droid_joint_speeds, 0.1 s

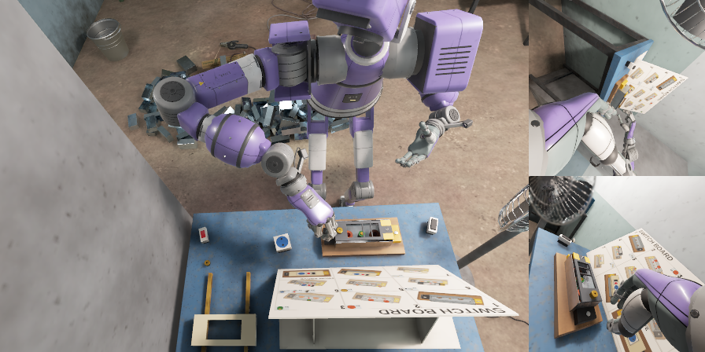R joints 137 67 -119 135 47 -37 41, 464 -134 953, 27 5 -96, 67 71 22, 26, tips 14 26 125, 24 67 125, 7 68 125, -10 41 63. L joints -37 15 17 131 -38 57 -143, 214 158 952, 34 -63 70, -69 34 64, 96, tips 15 12 123, 21 -106 124, 4 -106 125, -13 -107 122. Torso joints 398. Base. Camera 758 -184 1732, -51 -10 -86, -1 99 -12

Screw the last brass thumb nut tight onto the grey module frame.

[-0.76, 0.57, 0.29, 0.32, -1.90, -0.32, 1.22, 0.73, 0.010, 0.002, -0.001, 0.000, 0.000, 0.000, 0.000, 0.000, 0.000, 0.000, -0.006, 0.010, 0.01, 0.00, 0.00, 0.00, 0.00, -0.01, 0.01, 0.00, 0.000, 0.000, 0.000, 0.000, 0.000, 0.000, 0.000, 0.000, 0.000, 0.000, 0.000, 0.000, 0.000, 0.000, 0.000, 0.00]
